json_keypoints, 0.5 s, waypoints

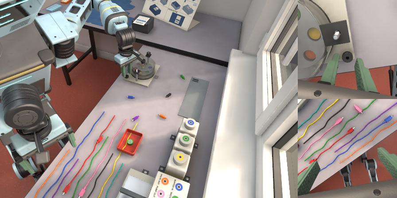R 499 9 199, 0 0 -100, 0 -100 0, 110. L 197 500 46, 0 0 -100, 5 -100 0, 30. Base. Camera 858 3 732, -48 49 -73, 67 74 6
{"right": {"points": [498.5, 8.8, 319.0, 498.6, 73.8, 199.0, 498.4, -56.2, 199.0]}, "left": {"points": [196.6, 499.6, 166.2, 198.1, 474.9, 46.1, 195.4, 524.7, 46.2]}, "base": [0.0, 0.0, 0.000]}

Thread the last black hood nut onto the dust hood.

{"right": {"points": [498.5, 8.8, 318.9, 498.6, 73.8, 198.9, 498.5, -56.2, 198.9]}, "left": {"points": [196.7, 499.7, 148.9, 198.2, 475.0, 28.8, 195.5, 524.8, 28.9]}, "base": [-0.1, 0.1, 0.000]}
